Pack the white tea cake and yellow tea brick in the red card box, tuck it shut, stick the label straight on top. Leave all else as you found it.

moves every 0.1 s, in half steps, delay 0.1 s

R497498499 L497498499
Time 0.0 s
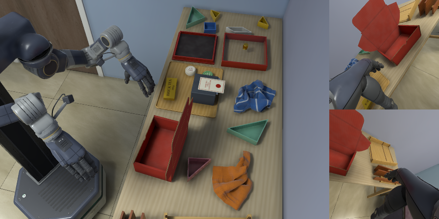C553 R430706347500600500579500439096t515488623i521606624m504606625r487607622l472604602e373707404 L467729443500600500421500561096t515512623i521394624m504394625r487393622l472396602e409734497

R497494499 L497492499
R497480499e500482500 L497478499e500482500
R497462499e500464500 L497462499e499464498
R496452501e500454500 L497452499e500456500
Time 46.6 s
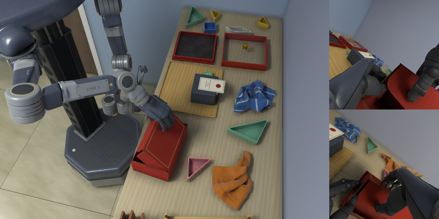C553 R493726399502600499594498467051t515509624i521575625m504575625r487572622l472573610e401655368 L496737414576521439435525428000t514461625i520446626m504449624r488444620l472451609e443749501

Rr500501500 L484502511t500501500i500499500m500499500r500499500l500499500
L462504519t500502500i500497500m500497501r500497500l500497500
R498504501501500497500t500501500 L445504526t499502499i499494500m500495500r500495500l500496500
R497510502497502492500r500499500e500502500 L443500530t499505499i499495498m500493500r500493500l500493500
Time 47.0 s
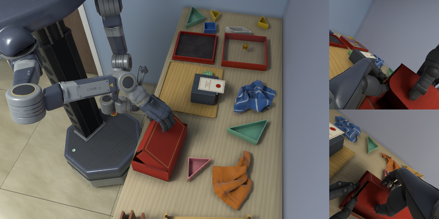C553 R493727399501600499594498467054t515507624i521576626m504576625r487572622l472573610e401656368 L491738417576522438435525429004t514465625i520445627m504447624r488443620l472449609e441750504

R497514502495504489500t501500500i500501500m500501500r500501500l500501500e500502500 L458496534500504500500t500505499i500487499m500493500r500493501l500487500
R498512504499502491500t500501500 L487492548500514500500i502490499m500494501r500497501l500490500
R497510502499500491500r500501500 L513484561500526500500t501501500i502496500r500500501l500493500
R493512505495500489500 L534478574500532500500m500498501
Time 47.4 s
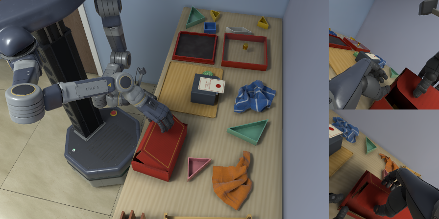C553 R492729399506600498594493466057t515505624i521576626m504577625r487573622l472573610e401656368 L484738424572522435431525432017t514469624i520435626m504440624r488436621l472438609e440751513

R489516505495500486500 L540474584499530498500i500504499
R487518506494500485500 L538470590e465468616
R487518506494500485500t500503500 L533470591e474464593
R489520505496500483500t500504501 L532472585500502500500e474464579
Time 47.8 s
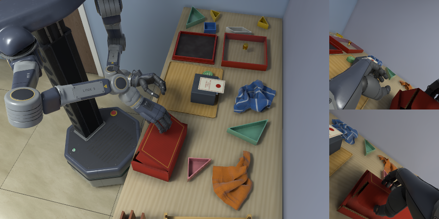C553 R490732400516598493592483466057t515505624i521577626m504577625r487573622l472574610e398660365 L492731444558522422419525447016t515469624i521438625m504438625r488437621l472435609e431745546

R489520505497500485500r500499500e489532491 L532474565503502505500t500505500i500494500m500494500r500495500l501494500e475470556
R489520505497500488500t501505501e492528491 L529480521511506509500e487492509
R491522504498500489500t500507500i500498500l500504500e493532493 L523488477516510513500e500518464
R491526504498500489500t500511500i500495499m500498500l501500500 L520494440521514517500r500498500e516540421
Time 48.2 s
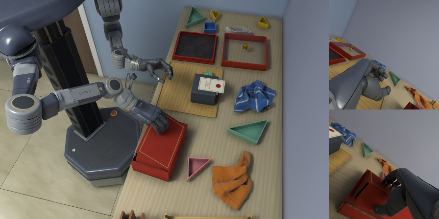C553 R488735400525596490590474467058t515505624i521577626m504578625r487573622l472574610e397665364 L498727454555528421417524450024t515472624i521434625m504434625r488433621l473431609e427741552

R492522503499500491500i500496499 L515496434520514515500
L507498461511510509500
R497508502
L497498502
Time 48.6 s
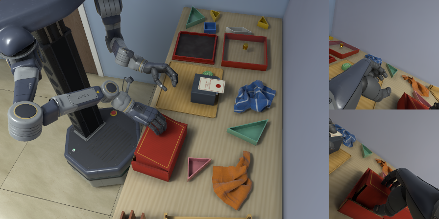C553 R487738401531594488589467467056t515505624i521576625m504577625r487573622l473574610e396671363 L501727442544543421410520461027t515474624i521432625m504432625r488432621l473430609e430748538

hold
Lt500501500i500499500
Lt500507501i499492502m500506496r500503499
Lt500520502i498478502m501520481r501517489l502510497
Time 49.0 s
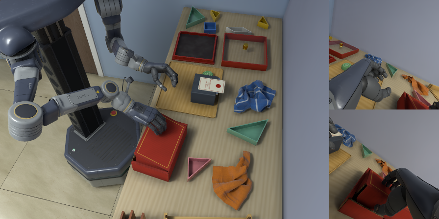C553 R487738401531594488589467467056t515506625i521576625m504578625r487573622l473574610e396671363 L501726443544543421410521461029t514475625i520430626m504434624r488432621l473430609e431748538

Lt501531500i496469499m502524464r502528470l506527483
Lt501531497i496472496m502515461r502524452l506531464
Lm501504471r501511462l503520459
Li498493498m500500485r500500477l500505472
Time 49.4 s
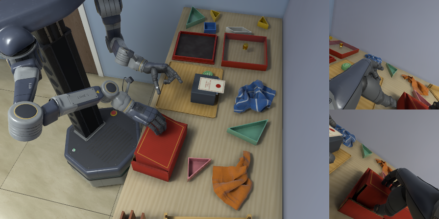C553 R487738401531594488589467467056t515506625i521576625m504578625r487573622l473574610e396671363 L501726443544543421410521461065t515507624i516398625m506456585r490461581l478461583e431748538

Lm500500493r500499492l500499485
Lr500499496l500499495
Ll500499497
Lr500500499l501500498
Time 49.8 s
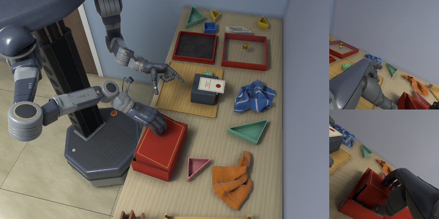C553 R487738401531594488589467467056t515506625i521576625m504578625r487573622l473574610e396671363 L501726443544543421410521461072t515512623i515394623m506456574r490460566l479461560e431748538

Rt501509500i500496500 Ll501500499
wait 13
R495510503506500515500t500506500i500498500m500498500 L531502474513506508500t500488502i500512502
R489514505513500530500t500501500i500499500m500499500r500499500 L563502447523514516500t500482502i500518502
R489516505515500533500t500498500i500501500m500500499r500501500l500501500e520450515 L574500435525518519500i500516501
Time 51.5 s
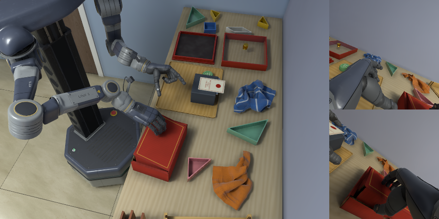C553 R486740401521598492591478466056t515508625i521577625m504580625r487573622l473574610e397667364 L507727437537552423407518467057t515503625i515405625m506456574r490460566l479461560e433751525

R489518505513500533500t500496500i500501500m500500499r500503500l500502500 L571498434526518521500t500489500i500512500
R490514507509500528500t500498500 L569498438526518521500t500489500i500512500
R493512505510500522500t500502500 L569498438526518521500t500487500i500512500
R496512505509500516500t500503500i500496500m500501501 L571498437526518521500t500489500i500512500
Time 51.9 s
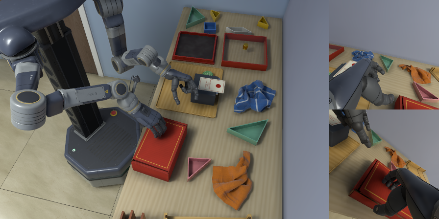C553 R484743402500600500594500465060t515505625i521581626m504580624r487575622l473576610e401660367 L522728422517570431402508483034t515487625i515421625m506456574r490460566l479461560e447748496

R499508503505500511500t500503500 L571500441525518519500t500491500i500511500
R498486501i500495499 L569502452525518519500t500492500i500505500
R495466496499496503500t500505500i500495500m500496500r500496500l500498500e489474502 L565502468526518521500t500500499
R495462475500486500500t500512500i500495500m500489500r500495500l500497500e471472496 L560500488526518521500t500496499i500507499r500500499l500500499
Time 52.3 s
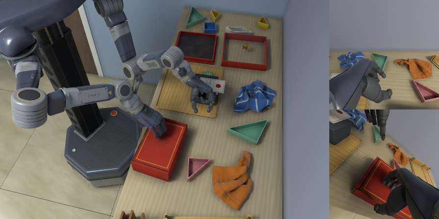C553 R484742402495600502594505466056t515508625i521577625m504580625r487576622l473576610e402659367 L535729412499582443400496496020t515478625i515430626m506456574r490460566l479461560e460738481

R492472452501476497500t500513500i500496500r500495500 L554500509525516519500t500497500i500503500r501500500l500499500
R490478436501470497500t500512500i500495500m500495500l500498500 L548502528525516519500t500495499i500505499r500500499
R490482429499466496500t500505500i500496500m500498500 L544502543525518519500t501487497i502511497m500500497r500500498l500499498
R492482428499464496500t500500499i500501500 L540502562525518519500t500499500i500499500m500500501r499500500l500501500
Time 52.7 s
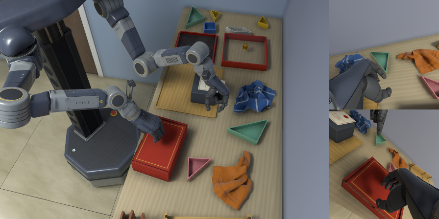C553 R482736390496600501599504484034t515522625i521572625m504570625r487570622l473572610e392656365 L546730416479590462402480507014t515474624i516434625m506456574r490460566l479460560e475724473

R491482431499464496500t500505499i500498500m500497500 L538502576525518519500m500500501r500500501
R490482432499464496500t500501500i499500500m501500500 L535504583524518520500l500500501
R490484436499466496500t500507499i500496499m500499499e470552489 L536504584525516519500
R493490461499478498500t501513497i500492499m500497499 L536504584525516519500
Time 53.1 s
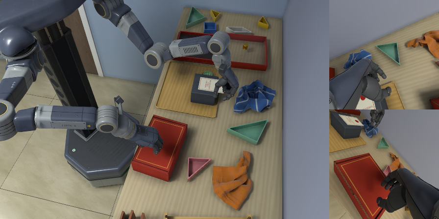C553 R481732375500600501599500510030t515525624i521570625m504569625r487570622l473572610e380665360 L554731433461591483408463515014t515474624i516433625m506456574r490460566l478461559e488714476

R498496489t500499500i500499500m500501500 L533504584525518519500l501500500
Ri500502501m500501501 L532508582525518519500
Rt499492502 L529514575522514519500
L521530549515510511500
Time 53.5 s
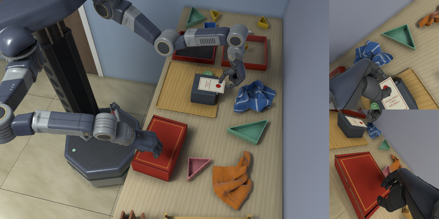C553 R480731371500600500599500517029t515525624i521569625m504569625r487570622l473572610e378668360 L562733454445583509419445518015t515474624i516433625m506456574r490460566l479461559e501699484

L509544523
L501532509503502501500
hold
hold
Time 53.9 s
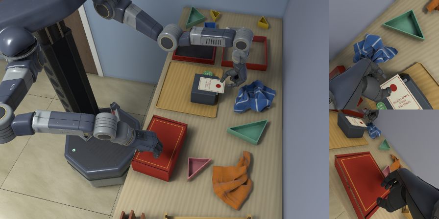C553 R480731371500600500599500517030t515524624i521569626m504569626r487570622l473572610e378668360 L564739457444582513420442518015t515474624i516433625m506456574r490460566l479461559e503698486

hold
hold
L497500499
L497506499
L496518501
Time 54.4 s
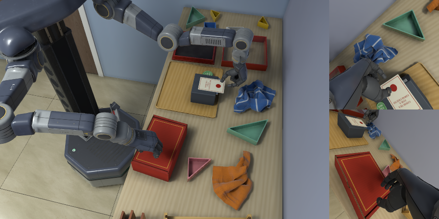C553 R480731371500600500599500517030t515524624i521569626m504569626r487570622l473572610e378668360 L564739457444582513420442518015t515474624i516433625m506456574r490460566l479461559e502698486

L492524503
L488520503499500498500
L483514504
L477506506
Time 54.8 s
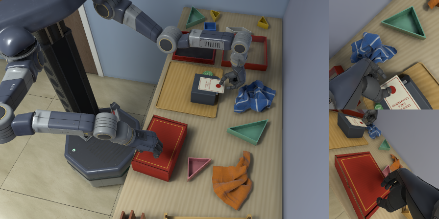C553 R480731371500600500599500517030t515524624i521569626m504569626r487570622l473572610e378668360 L563744457444582513420443518015t515474624i516433625m506456574r490460566l479461559e501702486

L473500506
L471500508
L478498507t500496500i500504500
L492496503
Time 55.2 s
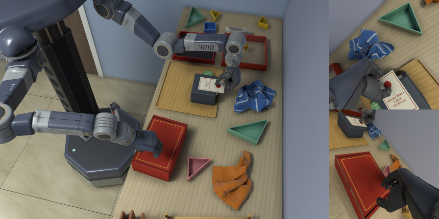C553 R480731371500600500599500517030t515524624i521569626m504569626r487570622l473572610e378668360 L557745458444582513420443518015t515474624i516433625m506456574r490460566l479461559e497711486

L500494500t500496500
L503494501t500496500i500504500
L504494502i500504500
L506492501t500497500i500504500
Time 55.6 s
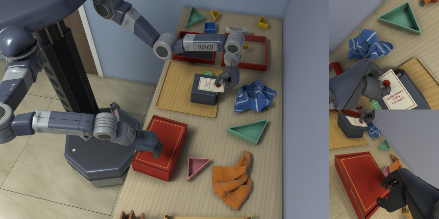C553 R480731371500600500599500517030t515524624i521569626m504569626r487570622l473572610e378668360 L558744458444582513420443518007t515469624i516438625m506456574r490460566l479461559e498709486

L504492499t500496500i500504500
L503494501i500504500
L501494502t499496500i500504500
Lt499496500i500505500
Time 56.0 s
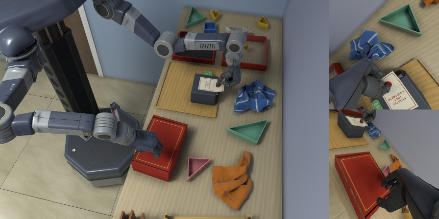C553 R480731371500600500599500517030t515524624i521569626m504569626r487570622l473572610e378668360 L559742458444582513420443518000t516465624i516443625m506456574r490460566l479461559e499707486

L498498501t500496500i501505500
Lt500496500i501505500
Lt500499500
Lt501496498i501505498m500500499r500500499
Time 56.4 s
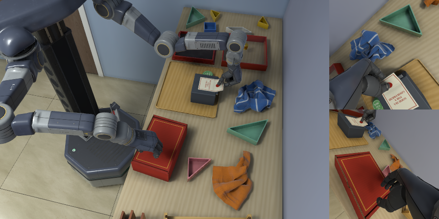C553 R480731371500600500599500517030t515524624i521569626m504569626r487570622l473572610e378668360 L559742458444582513420443518000t515462625i516446626m506456574r490460566l479461559e499707486

L496498501t501491496i501509496m500500497r500500497l500500498
L491480501t501487496i501510496
L485460503i501508497m500500497r500500497l501500497
L483450504t501490497m500500497r500500497
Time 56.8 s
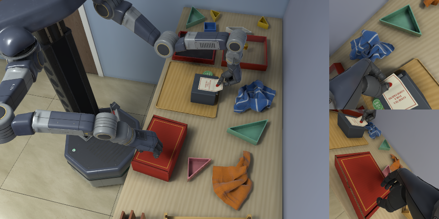C553 R480731371500600500599500517030t515524624i521569626m504569626r487570622l473572610e378668360 L558739458444582513420443518000t515460624i517449625m506456571r490460564l479461558e499707485

L483450504t501490496i502510496m500500497r500500497l501499498
L480448499498496501500m500500497r500500497l500500498
L475450493498490504500m500500497r500500497l500500498
L474458484499486506500e496478476
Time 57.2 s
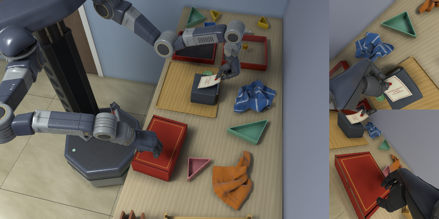C553 R480731371500600500599500517030t515524624i521569626m504569626r487570622l473572610e378668360 L555730458444582512420443518000t515460624i517450625m506456568r490460561l479460555e499706484

L475466478497484507500i501509497m500500497r500499497l500499498e479470444
L472474473496480508500e459464419
L460482462494474509500t502490497m500500497l500499498e450462413
L451488456495468511500e444464422
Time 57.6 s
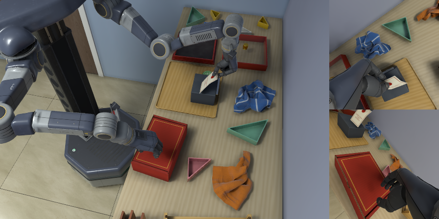C553 R480731371500600500599500517030t515524624i521569626m504569626r487570622l473572610e378668360 L550722453439580502421440509000t515460624i517450625m506456565r490460558l479459553e494700473

L447498454496466512500m500499498r499499499l500499499e447472437
L447504451495466513500e450482452
L448508453493466512500e450490459
L451506456495468511500t502489496r500498499e455492466
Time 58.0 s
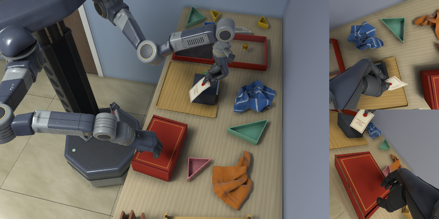C553 R480731371500600500599500517030t515524624i521569626m504569626r487570622l473572610e378668360 L537721440434572479428432490000t515460624i517450625m506455562r490459556l478458551e479694456

L451506456495468511500e455496470
L451506456493468512500e451492471
L451506456493468512500e446476467
L451506456493468512500e441468467
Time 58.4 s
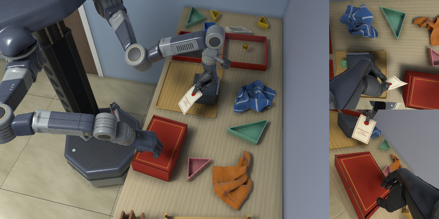C553 R480731371500600500599500517030t515524624i521569626m504569626r487570622l473572610e378668360 L527723430435566462437426478000t515460624i517450625m506455562r490457556l478458551e470694451

L448506456493468512500e439468471
L448506456495468511500e439462474
L449508455495468511500e438468480
L449506455493468512500e442482486
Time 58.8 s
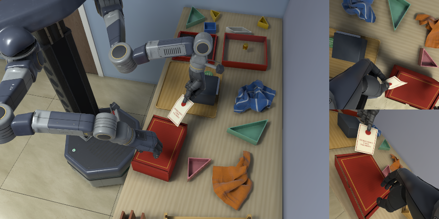C553 R480731371500600500599500517030t515524624i521569626m504569626r487570622l473572610e378668360 L516724419442559444451420467000t515460624i517450625m506455562r490457556l478458551e456686444

L449506457492468510500
L449506457494468509500
L448506456495468511500
L448506456493468512500
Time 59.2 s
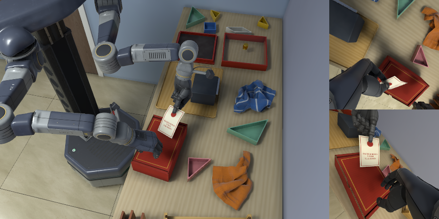C553 R480731371500600500599500517030t515524624i521569626m504569626r487570622l473572610e378668360 L504726407455551426468414460000t515460624i517450625m506455562r490457556l478458551e438684442

L449508455493468512500
L456506460495472511500e451488502
L475502481496484505500e472494502
Le496500501
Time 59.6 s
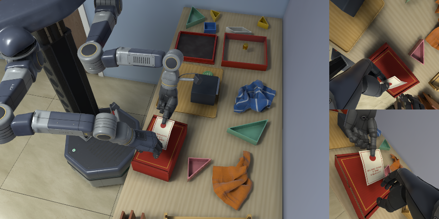C553 R480731371500600500599500517030t515524624i521569626m504569626r487570622l473572610e378668360 L495727397468545417483411458000t515460624i517450625m506455562r490457556l478458551e429683442

hold
hold
hold
R502504511 L498514497513496508500
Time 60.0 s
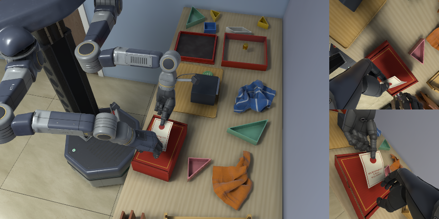C553 R480731371500600500599500517030t515524624i521569626m504569626r487570622l473572610e378668360 L495727397470544416485410459000t515460624i517450625m506455562r490457556l478458551e428683442

R506512520 L497530492523490516500
R510516525 L501536494522490514500
R509514523 L502534499516492509500
R507512524499498498500 L501532502508496504500
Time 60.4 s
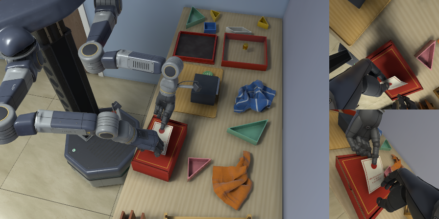C553 R482734375500600500599500517030t515524624i521569626m504569626r487570622l473572610e381668360 L495734395470553421495416446000t515460624i517450625m506455562r490457556l478458551e432684442

R507514524 L498528501504500502500
R503526515 L498518504514500495500
R502536506 L499508503525500490500
R501532502 L498504501530500487500
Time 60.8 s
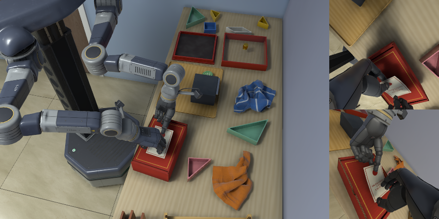C553 R483738378500600500598500518030t515524624i521569626m504569626r487570622l473572610e382670360 L495739396471558424496420440000t515460624i517450625m506455562r490457556l478458551e433686442

R498524501e508506502 L498504501531500488500
R499518503e508504502 L497504499531500488500e513500498
R501516504e507512500 L498504497528500488500t502492497i501506497
Rm500501500e506510501 L499500496517500493500t501497499i501502499
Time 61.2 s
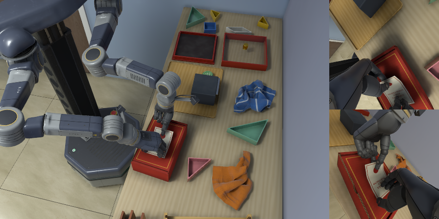C553 R483744378501600500598499517029t515524624i521568625m504568625r487570622l473572610e383672360 L494741396477577440489437423000t515460624i517450625m506455562r490457556l478458551e433688442

R497514502499500503500 L501500497t500501500i500499500
Ri500503501m500503501 L501498497t500503500i500498500
L501494497t500504500i499497500
Rm500503501 L500496500t500505500i499496500
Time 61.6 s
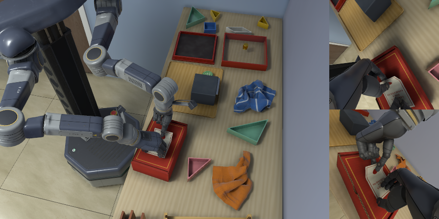C553 R484744378502600500598498517029t515524625i521567625m504568625r487570622l473572610e383673360 L494742394479582446487443419000t515462624i517447625m506455562r490457556l478458551e435688442

Ri501504501 Lt500505501i499491500m500501505r500502504l501502502
Rm500504501 Li499491500m500501504r500501504l500501503
Rt500501500i501505501 Li499491499m500501507r500502507l501502506
Lm500500503
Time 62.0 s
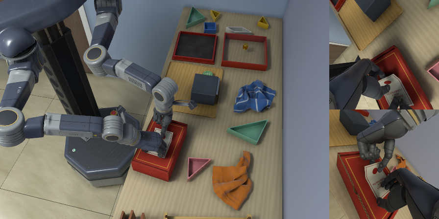C553 R484744378502600500598498517029t515524625i521567625m504568625r487570622l473572610e383673360 L494741394480582446487443419005t515467625i516439625m506456566r490459559l478460554e435688442

Ri500505501 Li499496500m500500502r500500504l500500503
Lm500500502r500500502l500500502
Ri500506502m500503502 Lr500500502l500500502
L501498504i498499501m500500502
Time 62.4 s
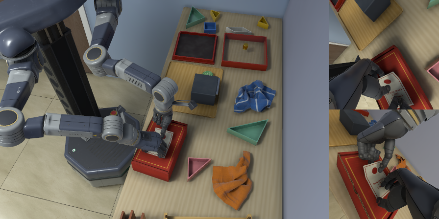C553 R483744378502600500598498517029t515524624i521568625m504569625r487570622l473572610e383673360 L494741394480582446487443419007t515468625i516436625m506456569r490459564l478460558e435688442

Rm500504502 Li499500501m500500502r500500502
Li499501501m500500502
Ri500507501 Li499502500m500500502
Rt500499500 Li499502500m500500502
